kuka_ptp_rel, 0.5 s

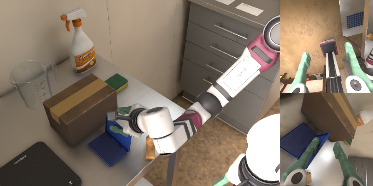R joints 28 21 82 -31 -110 -134, 448 -483 91, -5 -76 -64, -84 -31 43, 44. L joints 93 -4 29 -161 115 -149, 524 -61 245, 0 0 -100, 0 -100 0, 100. Torso joints 810. Camera 830 -38 793, -52 -48 -71, -68 73 0

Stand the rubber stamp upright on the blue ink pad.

R: PTP_REL {A1 -7.88, A2 -0.43, A3 10.64, A4 0.80, A5 -0.74, A6 0.17}
R: GRIP(55.7)
L: PTP_REL {A1 -0.09, A2 -0.03, A3 0.24, A4 -0.03, A5 0.14, A6 0.06}
